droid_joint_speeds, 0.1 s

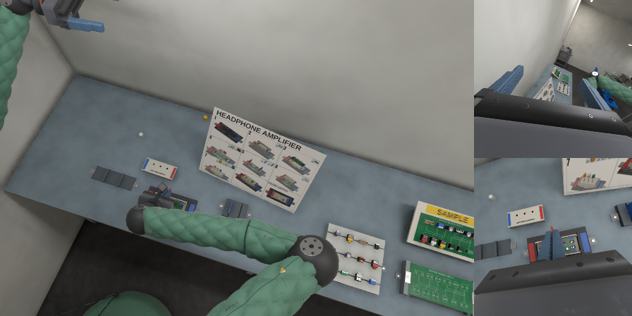R joints 84 43 -117 130 23 -78 -73, 642 -134 125, 64 -3 -76, -4 -100 0, 2. L joints 62 20 -24 90 -79 66 -25, 894 23 660, 15 -99 -7, -98 -16 14, 110. Torso joints 794. Camera 374 -404 1230, 39 5 -92, 26 -96 5

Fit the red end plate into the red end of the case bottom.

[-0.15, -0.36, 0.10, -0.12, 0.09, -0.18, 0.13, 1.00, 0.00, 0.00, 0.00, 0.01, 0.00, 0.00, 0.01, 0.00, -0.001]
